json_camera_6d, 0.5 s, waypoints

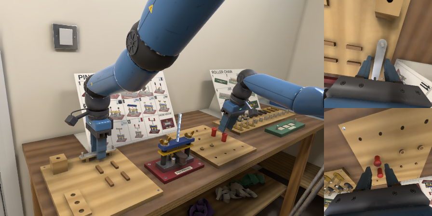R 270 82 910, -22 85 49, -82 11 -56, 38. L -212 146 717, -7 95 29, -61 -27 75, 38. Base. Camera 1204, 7 -95 -30
{"right": {"position": [0.270, 0.082, 0.910], "rotation": [0.533, 0.521, -0.667, -0.818, 0.114, -0.564], "gripper": 0.038}, "left": {"position": [-0.212, 0.146, 0.717], "rotation": [-0.790, 0.122, -0.601, -0.609, -0.272, 0.745], "gripper": 0.038}, "base": [0.000, 0.000, 0.000]}

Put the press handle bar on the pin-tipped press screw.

{"right": {"position": [0.270, 0.082, 0.909], "rotation": [0.533, 0.521, -0.667, -0.818, 0.114, -0.564], "gripper": 0.038}, "left": {"position": [-0.212, 0.146, 0.717], "rotation": [-0.790, 0.122, -0.601, -0.609, -0.274, 0.744], "gripper": 0.000}, "base": [0.000, 0.000, 0.000]}
